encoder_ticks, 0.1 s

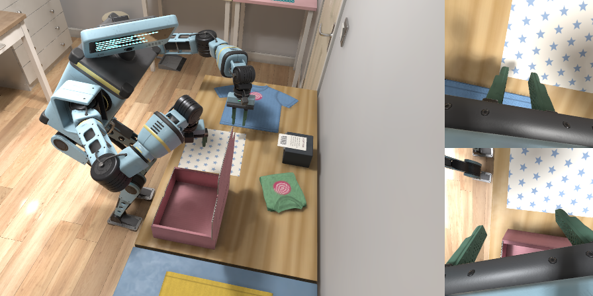R joints 123 53 -65 108 -72 107 -52, 472 -248 922, -11 20 -97, 93 37 -3, 110. L joints 135 8 -93 62 -73 80 -34, 626 -13 867, 2 -25 -97, -100 -5 0, 33. Torso joints 264. Base. Camera 755 -1097 1813, -12 69 -71, 98 21 4
3451,2655,1313,3272,1229,3261,1454,110,3582,2138,987,2751,1212,2963,1663,33,264,0,0,2048

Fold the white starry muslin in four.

3526,2603,1226,3256,1210,3261,1537,110,3581,2139,987,2753,1212,2962,1664,33,265,0,0,2048
